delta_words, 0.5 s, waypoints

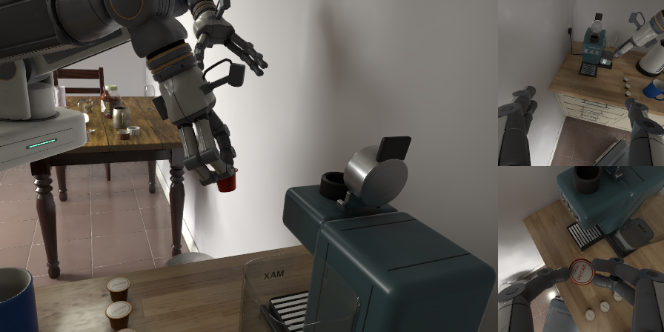R -16 195 494, 48 88 -4, -13 2 -99, 27, tips 0 -23 130, 12 21 130, -12 22 130. L -32 85 838, 41 60 -69, -85 -2 -53, 126, tips 0 75 145, 12 -74 147, -12 -74 147. Camera 423, 2 34 94, 100 -7 0

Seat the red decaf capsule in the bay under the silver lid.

R right 76 up 64 near 19 tipaway 4 cw 18 tipright 11 close 15t500508496i500495498m500495499 L right 0 tipaway 0
